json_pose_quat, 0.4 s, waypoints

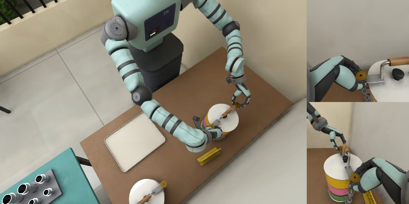R 613 -103 201, -38 39 -84, 72 69 0, 21, tips 13 22 105, 17 56 105, 3 56 105. L 605 85 202, 22 -50 -84, -91 -41 0, 21, tips 12 -22 104, 18 -56 105, 3 -55 105. Base. Camera 660 -436 1020, -37 22 -90, 61 79 -6
{"right": {"position": [0.613, -0.103, 0.201], "rotation": [0.261, -0.376, -0.882, -0.110], "gripper": 0.021, "thumb": [0.013, 0.022, 0.105], "index": [0.017, 0.056, 0.105], "middle": [0.003, 0.056, 0.105]}, "left": {"position": [0.605, 0.085, 0.202], "rotation": [0.157, 0.804, -0.521, 0.239], "gripper": 0.021, "thumb": [0.012, -0.022, 0.104], "index": [0.018, -0.056, 0.105], "middle": [0.003, -0.055, 0.105]}, "base": [0.000, 0.000, 0.000]}

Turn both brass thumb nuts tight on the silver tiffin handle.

{"right": {"position": [0.613, -0.104, 0.201], "rotation": [0.258, -0.403, -0.870, -0.118], "gripper": 0.003, "thumb": [0.017, 0.057, 0.088], "index": [0.017, 0.031, 0.095], "middle": [0.004, 0.042, 0.100]}, "left": {"position": [0.606, 0.084, 0.202], "rotation": [0.165, 0.786, -0.549, 0.232], "gripper": 0.003, "thumb": [0.016, -0.057, 0.087], "index": [0.017, -0.034, 0.096], "middle": [0.004, -0.043, 0.100]}}
